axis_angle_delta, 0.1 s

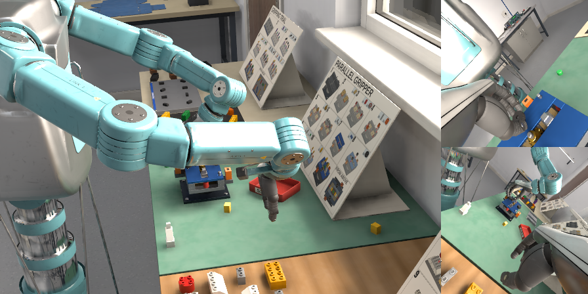R 523 -319 134, 0 0 -100, 2 100 0, 18, tips 15 24 124, 15 70 126, 6 43 74. L 387 34 90, -5 1 -100, 98 -19 -5, 17, tips 17 -31 124, 24 -62 126, 6 -64 125. Base. Camera 305 -1354 773, 11 90 -42, 99 -15 -6

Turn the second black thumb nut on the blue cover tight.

right position: 0.0 0.0 0.0; gripper: 1.8; thumb: 0.0 0.0 0.0; index: 0.0 0.0 0.0; middle: 0.0 0.0 0.0
left position: 0.0 -0.2 -0.1; rotation: 0.40 -0.82 -0.41 0.1; gripper: 0.2; thumb: 0.0 -0.7 -0.1; index: 0.0 0.5 -0.1; middle: 0.0 0.3 0.0
base: 0.0 0.0 0.0
